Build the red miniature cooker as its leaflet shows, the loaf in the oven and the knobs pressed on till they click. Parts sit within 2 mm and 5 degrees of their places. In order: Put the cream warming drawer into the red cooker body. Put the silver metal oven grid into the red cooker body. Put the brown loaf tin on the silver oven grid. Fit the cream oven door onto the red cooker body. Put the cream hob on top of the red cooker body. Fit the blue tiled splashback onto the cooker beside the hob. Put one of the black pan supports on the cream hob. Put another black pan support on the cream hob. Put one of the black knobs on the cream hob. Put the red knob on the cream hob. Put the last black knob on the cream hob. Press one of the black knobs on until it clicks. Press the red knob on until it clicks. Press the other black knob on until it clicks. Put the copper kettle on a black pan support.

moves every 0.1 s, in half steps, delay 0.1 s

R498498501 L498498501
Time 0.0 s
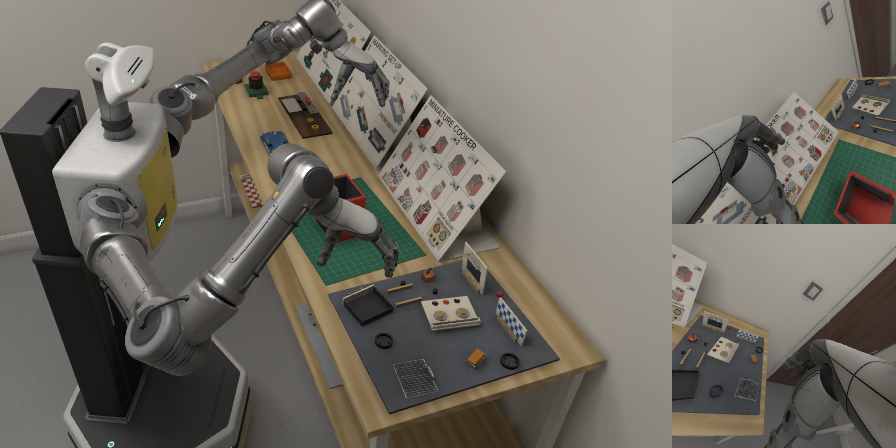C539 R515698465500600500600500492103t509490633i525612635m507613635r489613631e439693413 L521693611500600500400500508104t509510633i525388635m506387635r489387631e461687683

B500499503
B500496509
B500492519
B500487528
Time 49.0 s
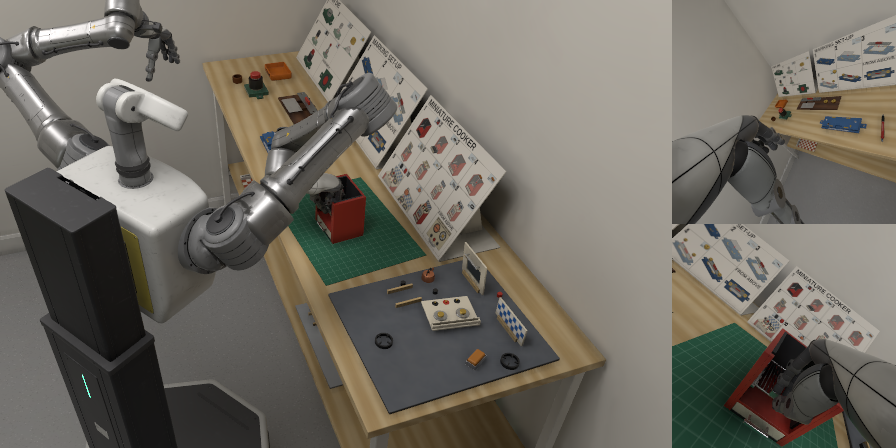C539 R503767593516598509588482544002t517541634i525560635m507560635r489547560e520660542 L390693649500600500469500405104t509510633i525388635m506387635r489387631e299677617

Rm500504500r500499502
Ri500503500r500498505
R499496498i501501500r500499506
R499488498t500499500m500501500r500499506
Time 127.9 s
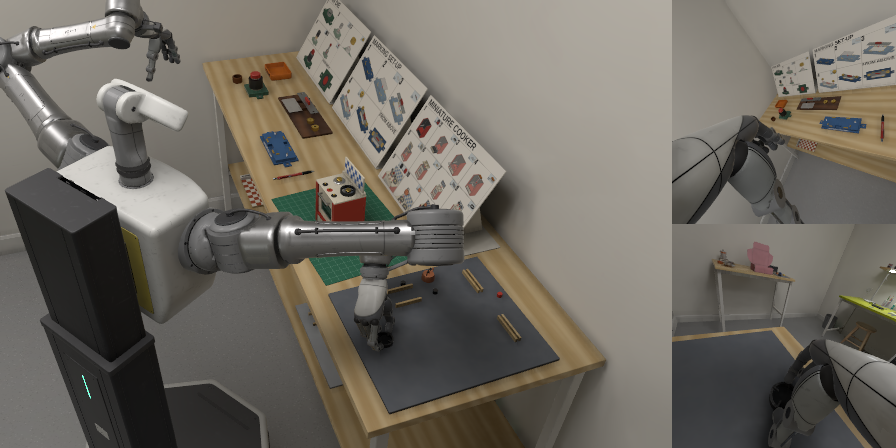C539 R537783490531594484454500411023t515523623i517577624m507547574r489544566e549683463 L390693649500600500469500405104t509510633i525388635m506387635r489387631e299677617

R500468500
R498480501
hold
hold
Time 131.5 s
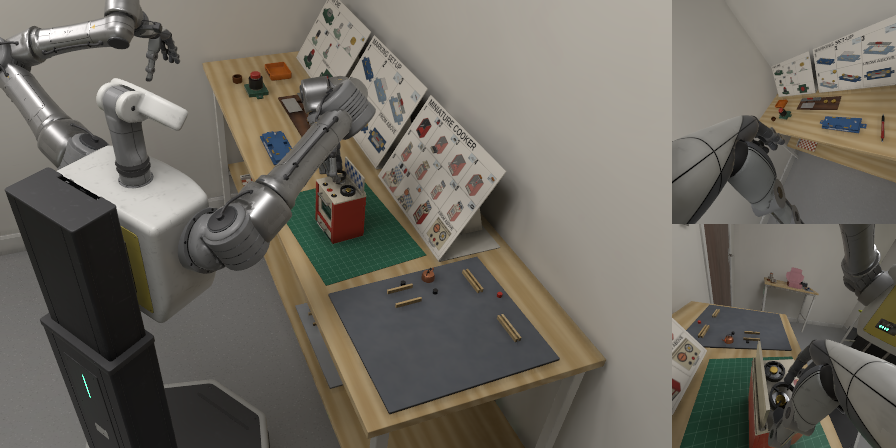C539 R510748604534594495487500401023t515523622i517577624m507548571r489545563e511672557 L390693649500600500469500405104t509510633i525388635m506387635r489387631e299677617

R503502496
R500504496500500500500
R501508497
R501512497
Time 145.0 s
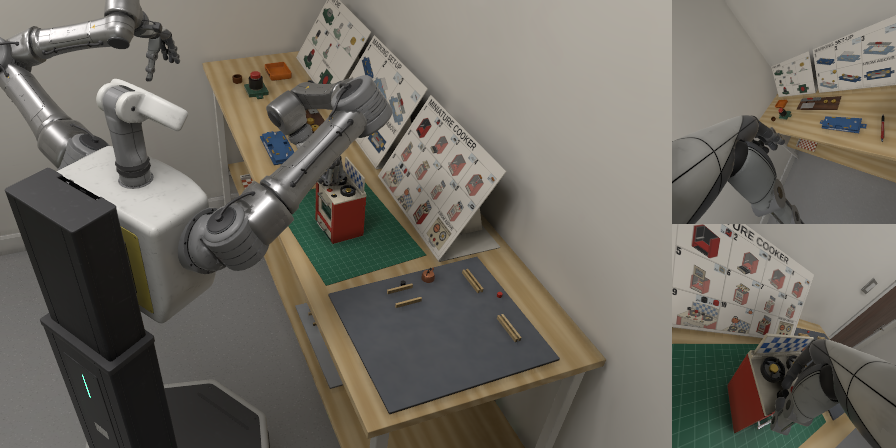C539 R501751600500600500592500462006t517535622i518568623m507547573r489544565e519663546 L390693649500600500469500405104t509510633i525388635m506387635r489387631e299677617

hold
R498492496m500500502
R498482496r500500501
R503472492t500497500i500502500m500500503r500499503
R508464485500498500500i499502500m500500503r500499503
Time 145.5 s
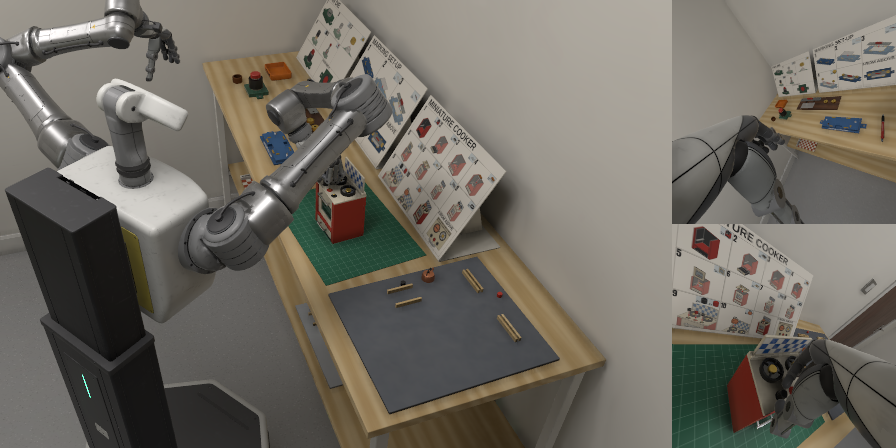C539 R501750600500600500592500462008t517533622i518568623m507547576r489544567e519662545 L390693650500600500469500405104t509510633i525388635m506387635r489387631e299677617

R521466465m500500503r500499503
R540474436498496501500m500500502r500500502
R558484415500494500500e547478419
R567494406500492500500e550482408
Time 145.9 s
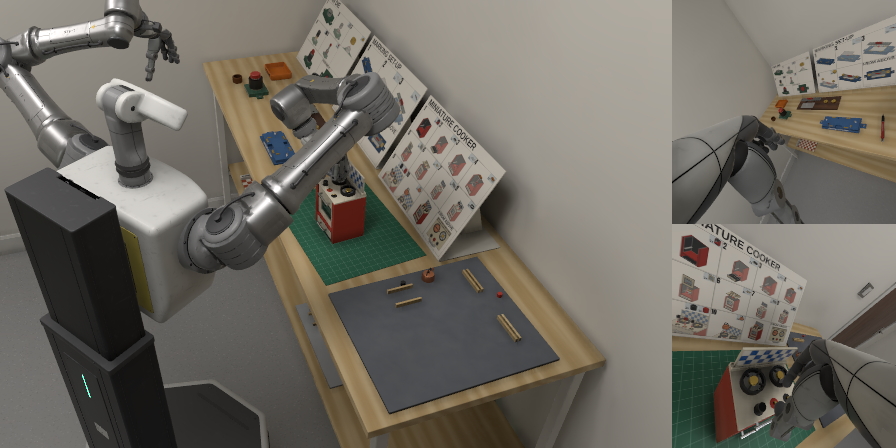C539 R505743592500600500593500464011t516531622i518571624m507547579r489543571e523658536 L389693650500600500469500405104t509510633i525388635m506387635r489387631e299677617

R571504404498492501500m500500501e552494403
R575510405498492501500e549502395
R578514410497490499500
R580516413499488498500
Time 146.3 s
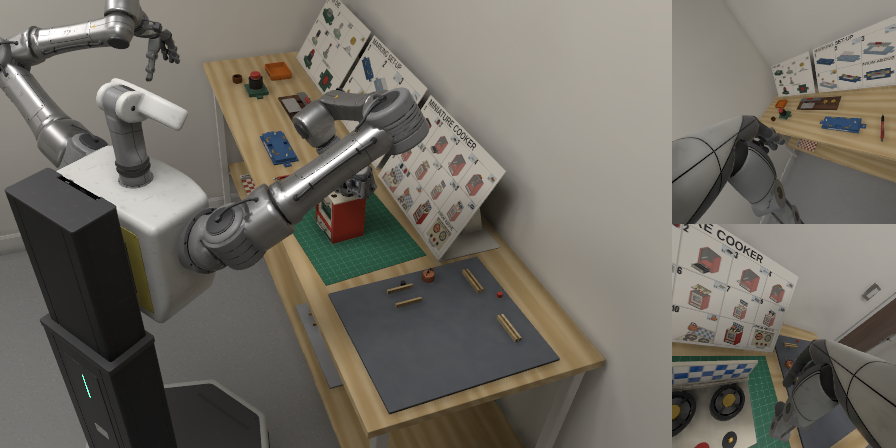C539 R521744572500600501595501470012t516531622i518571624m507547580r489543571e535655513 L390693649500600500469500405104t509510633i525388635m506387635r489387631e299677617

R583520414500488500500
R586524417500488500500
R590526424499488498500e516524394
R591526430499488498500e507524401
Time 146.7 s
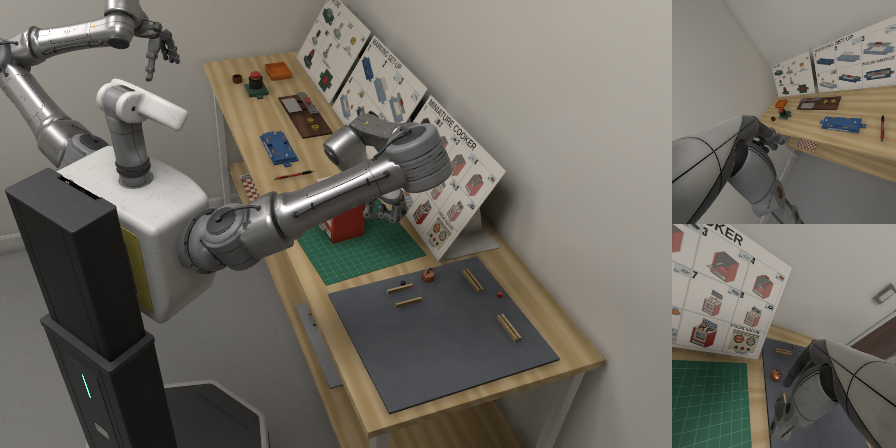C539 R540748554499600500598501479012t516531622i518571624m507547580r489543571e543660487 L390693649500600500469500405104t509510633i525388635m506387635r489387631e299677617

R592530434499488498500e504530404
R597532439500488500500e500532415
R600534446500488500500
R603534451501488497500
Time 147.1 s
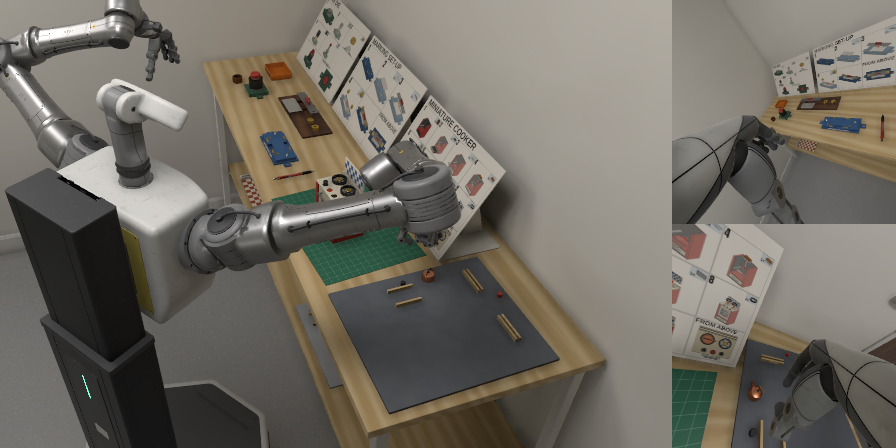C539 R561755540499600500599501489012t516531622i518571624m507547580r489543571e544666465 L390693649500600500469500405104t509510633i525388635m506387635r489387631e299677617

R604536457501490497500
R606538465502490499500
R608538475502490499500
R607538482501492497500e512514523
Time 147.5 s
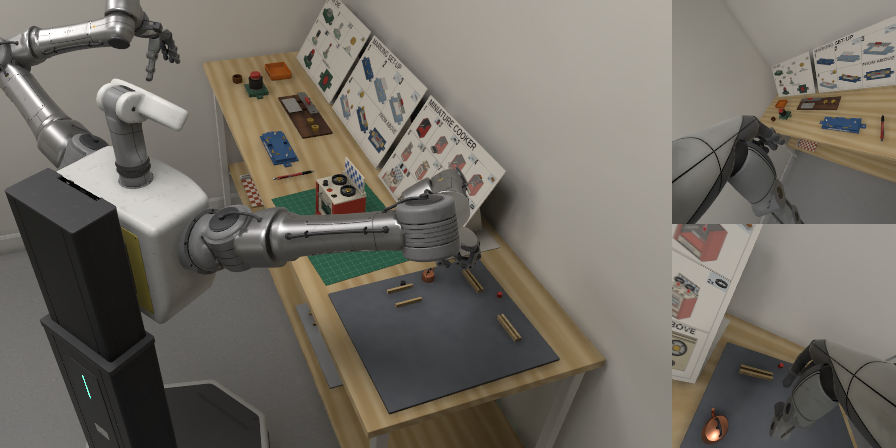C539 R581763532499600499600501496012t516531622i518571624m507547580r489543571e544672456 L390693649500600500469500405104t509510633i525388635m506387635r489387631e299677617

R598536490503494496500
R583530497503496496500
R565522501503496496500
R546516504
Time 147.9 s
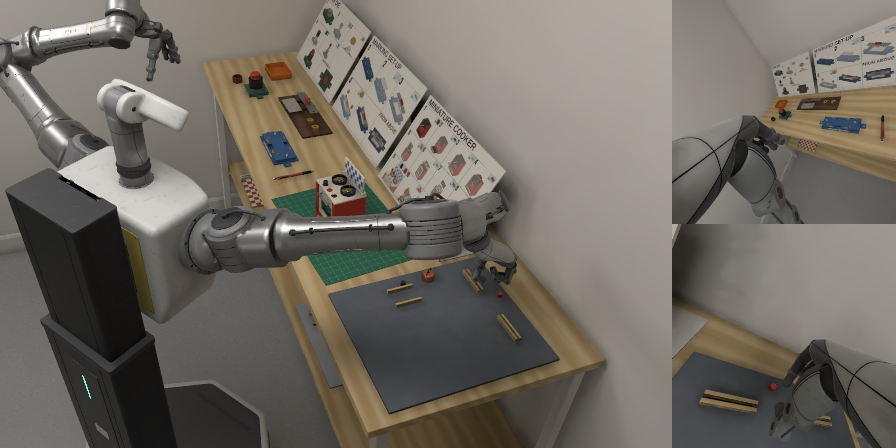C539 R605772528499600499600501503012t516531622i518571624m507547580r489543571e547676461 L390693649500600500469500405104t509510633i525388635m506387635r489387631e299677617

R527508505
R512500505
R502498504
hold
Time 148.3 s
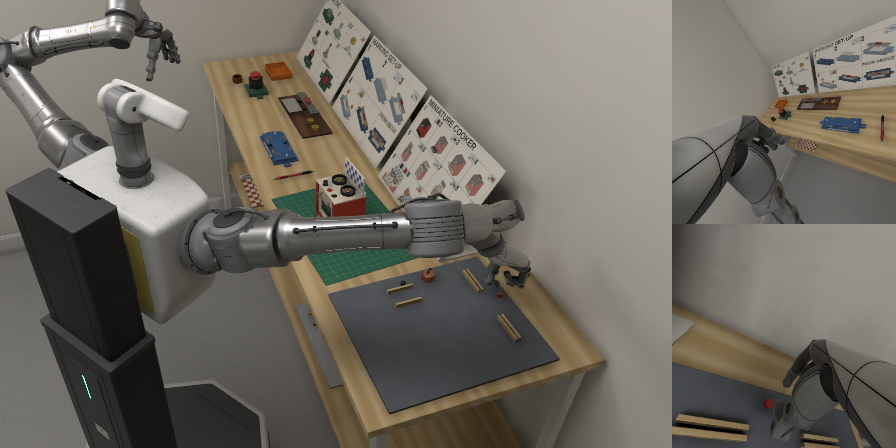C539 R613775529500600500600500504012t516531622i518571624m507547580r489543571e548678464 L390693649500600500469500405104t509510633i525388635m506387635r489387631e299677617

hold
hold
hold
R496496502
R495496503
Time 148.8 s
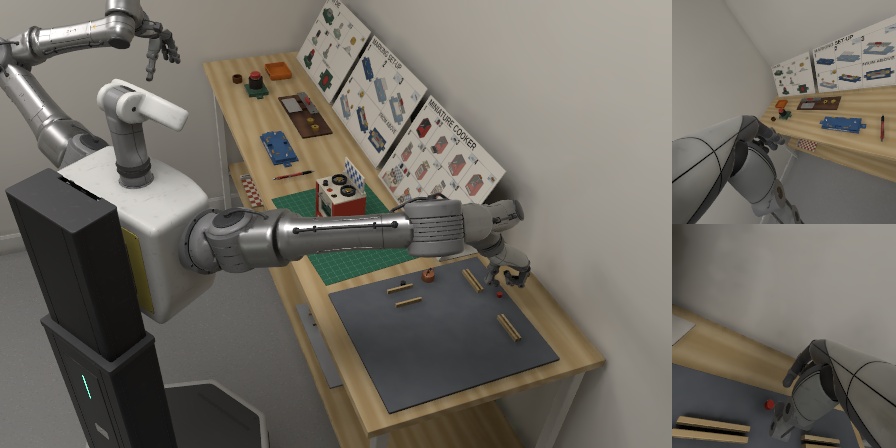C539 R613775529500600500600500504012t516531622i518571624m507547580r489543571e548678464 L390693649500600500469500405104t509510633i525388635m506387635r489387631e299677617

hold
hold
hold
R499510498
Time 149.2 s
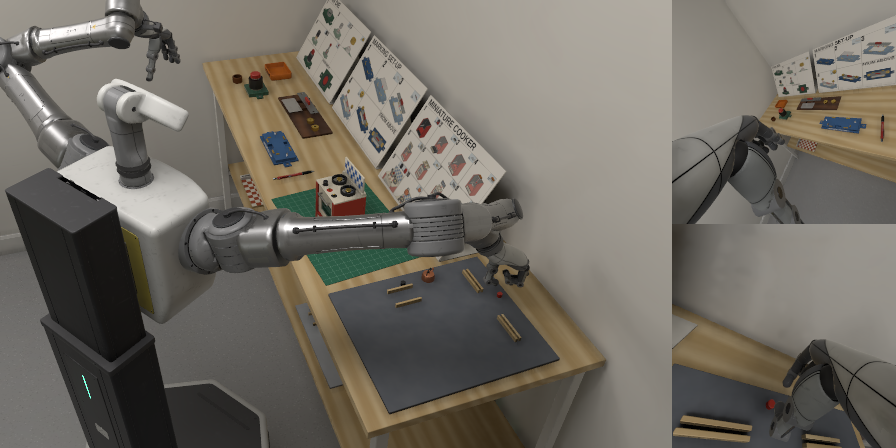C539 R612775529500600500600500504012t516531622i518571624m507547580r489543571e548678464 L390693649500600500469500405104t509510633i525388635m506387635r489387631e299677617

R497522499
R496528497
R496526497
R497522499
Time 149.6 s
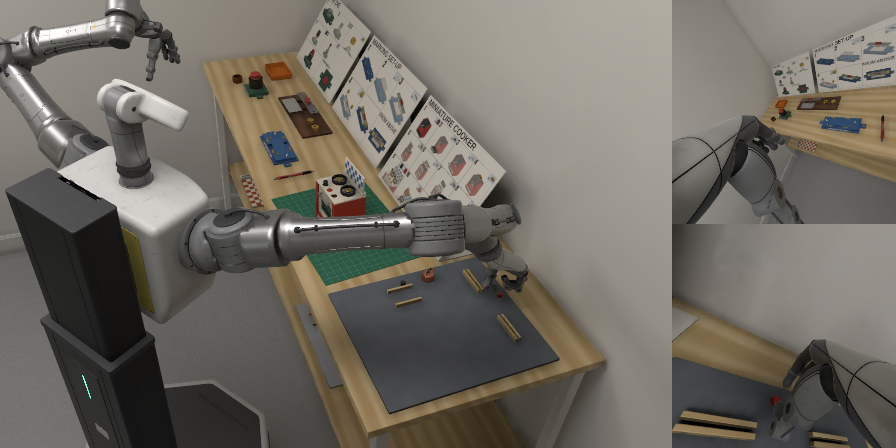C539 R612780529500600500600500504012t516531622i518571624m507547580r489543571e549680466 L390693649500600500469500405104t509510633i525388635m506387635r489387631e299677617

R498518501
R499516498
R498512496
R497506499500500500500
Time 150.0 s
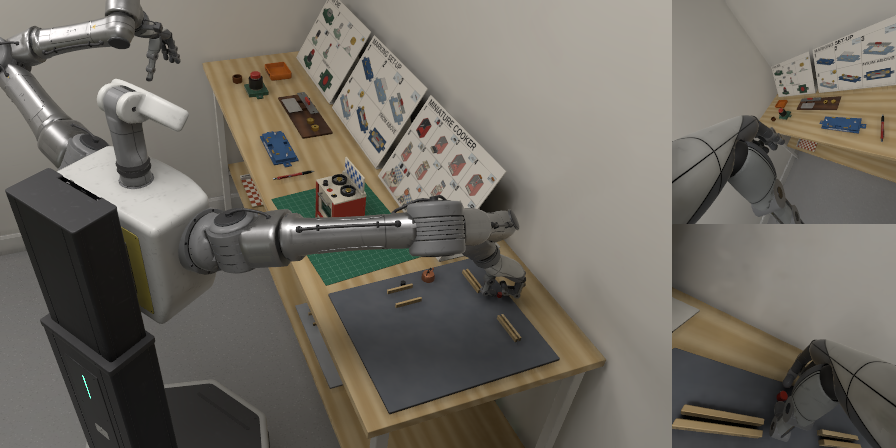C539 R612785529500600500600500504012t516531622i518571624m507547580r489543571e550682468 L390693649500600500469500405104t509510633i525388635m506387635r489387631e299677617

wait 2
Rt500502500i500499501
Rt501505500i501496501
hold
Rt501505500i501495500
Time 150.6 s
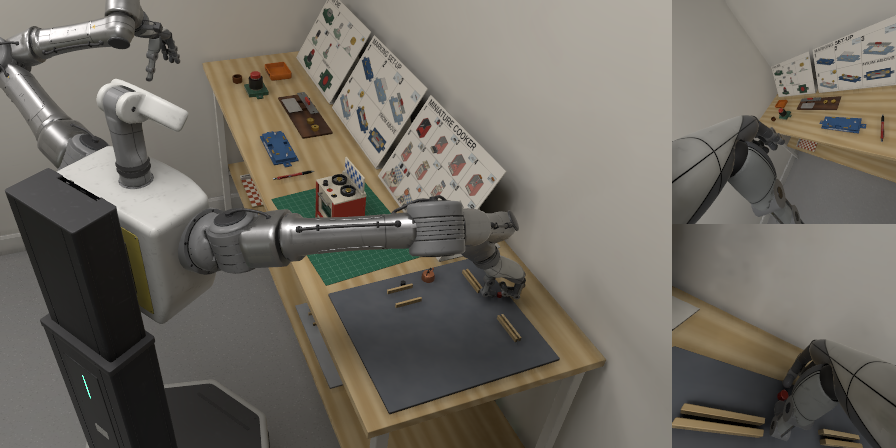C539 R612785529500600500600500504010t517532622i518570624m507547580r489543571e550682468 L390693649500600500469500405104t509510633i525388635m506387635r489387631e299677617

Rt501505500i500495500
Rt501505500i500495500
Rt501505500i500496500
Rt500502499i500499499
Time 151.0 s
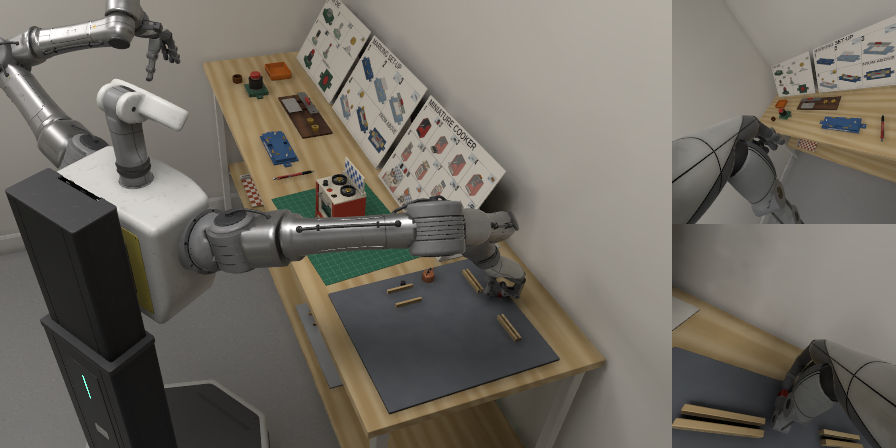C539 R612785529500600500600500504001t518538623i519565624m507547580r489543571e550682468 L390693649500600500469500405104t509510633i525388635m506387635r489387631e299677617

Rt500504498i500496498m500500498r500500498
Rt500504498i501495498m500500496r500500497
Rr500500497
Rt500504499m500500496r500500497
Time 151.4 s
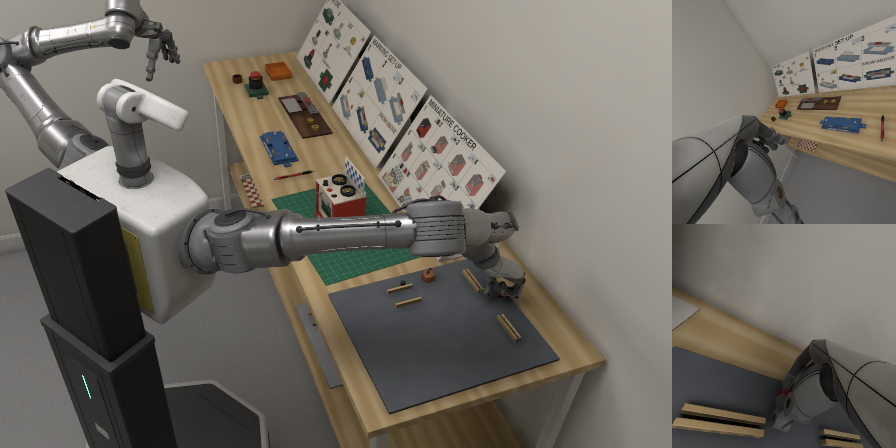C539 R612785529500600500600500504000t518539622i519564623m507547578r489544569e550682468 L390693649500600500469500405104t509510633i525388635m506387635r489387631e299677617

R499496498t500504499m500500497r500500497
R499486498t500504499m500500497r500500497
R499474498t500504499i500497499m500500497r500500497
R497468499t500502499i500498499r500501498
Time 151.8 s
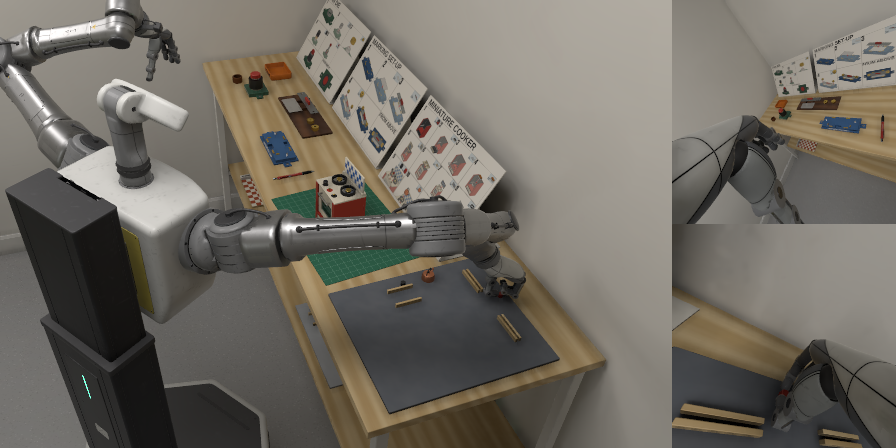C539 R612784529500600500600500504000t518539622i519564623m507547574r489544566e550682468 L390693649500600500469500405104t509510633i525388635m506387635r489387631e299677617

R497470499m500501499
R498480501t500502499m500501501r500501501
hold
hold
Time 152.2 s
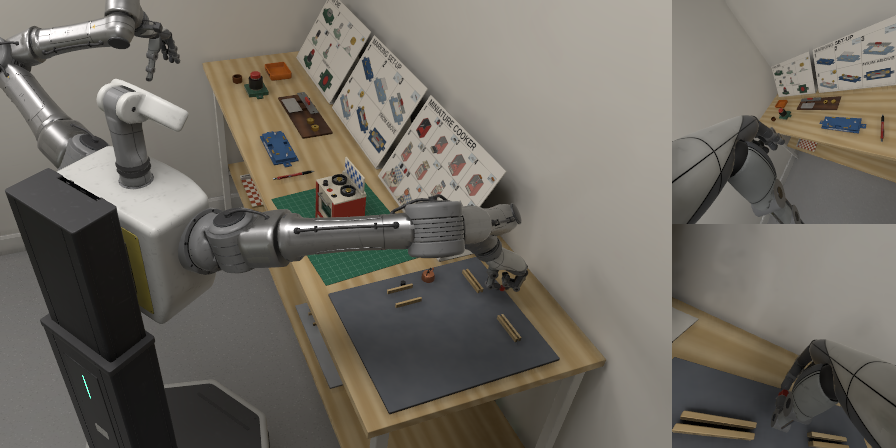C539 R612779529500600500600500504001t518539622i519564623m507547572r489544564e549680465 L390693649500600500469500405104t509510633i525388635m506387635r489387631e299677617

hold
hold
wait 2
R498496496
hold
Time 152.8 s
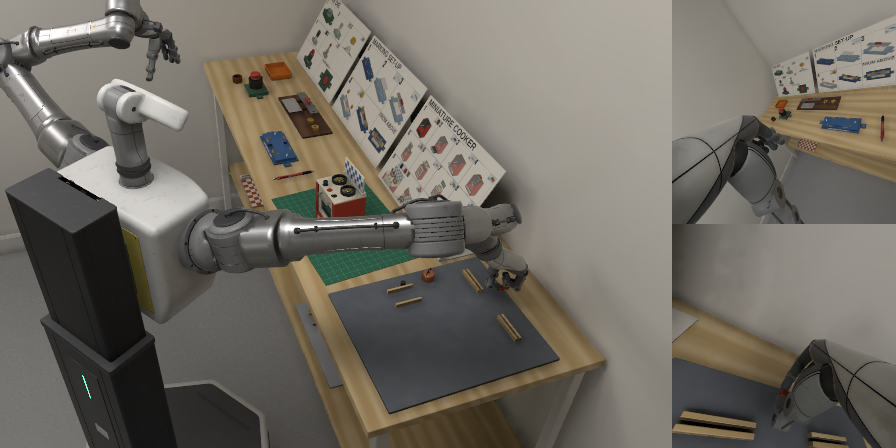C539 R612779529500600500600500504001t518539622i519564623m507548573r489545565e549680465 L390693649500600500469500405104t509510633i525388635m506387635r489387631e299677617

R497498499
hold
hold
R479488502e496490497
R453478505500498500500e492480488
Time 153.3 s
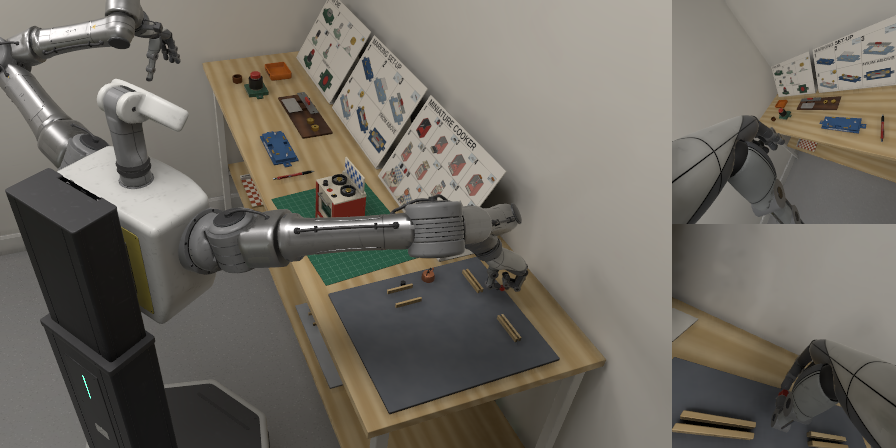C539 R611778529500600500600500504001t518539622i519564623m507548573r489545565e549680465 L390693649500600500469500405104t509510633i525388635m506387635r489387631e299677617

R428466511500496500500e488476479
R408458517500496500500e486476476
R396454525498494501500t500503499e487476478
R391452532499494503500t500504499i501497499e490478489
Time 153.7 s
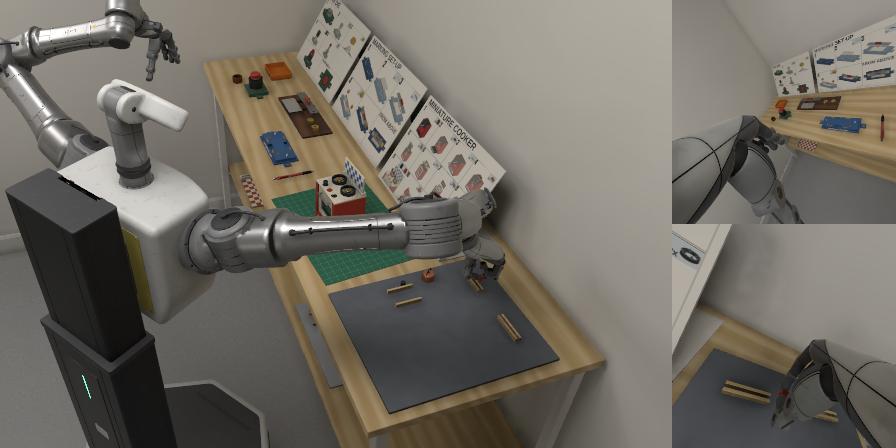C539 R595771532501600501600499507001t518539622i519564623m507548573r489545565e546675460 L390693649500600500469500405104t509510633i525388635m506387635r489387631e299677617

R391454536499492503500t500504499i501496499m500500499r500500499e492478502
R393454540498490501500t500504499i501496498m500500498r500501498
R393456542498490501500t500504499i501495498
R393456546499492503500t500505499m500500498r500501498
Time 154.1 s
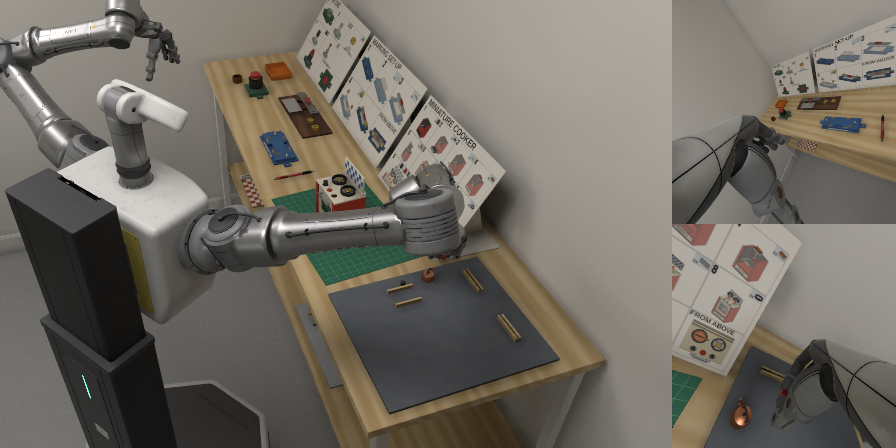C539 R571761540501600500599499513000t518539622i519564623m507548572r489545564e544670458 L390693649500600500469500405104t509510633i525388635m506387635r489387631e299677617

R393458551499490503500t500505499
R394460552499490503500e499464565
R396462556499490503500
R398464560498490501500
